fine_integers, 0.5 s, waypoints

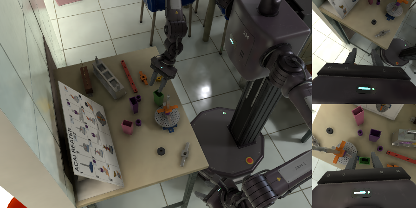R 468 -52 148, 44 24 -87, 47 -88 0, 43. L 459 462 184, 30 -57 -77, -89 -46 0, 44. Base. Camera 731 748 1240, -18 -54 -83, -95 31 0
46798,-5157,14813,-28289,-7151,-7607,4254,45867,46193,18447,22732,-13786,8276,4418,0,0,0

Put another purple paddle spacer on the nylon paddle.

53833,-10992,6360,-26467,-10909,-7076,4254,45858,46184,18432,22745,-13788,8255,4418,4,-4,4
